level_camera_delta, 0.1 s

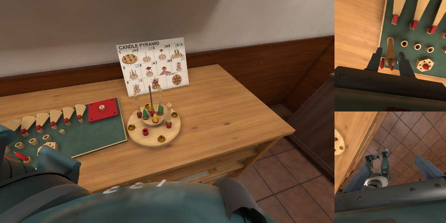R 402 20 138, 0 100 0, 92 0 -39, 110. L -703 425 290, 0 100 -1, 93 0 38, 38. Base. Head 23 46. Camera 555, 0 72 70, 100 0 0

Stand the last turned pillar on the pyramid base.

R500500500 L500500500500500500475 B500500500 E499500
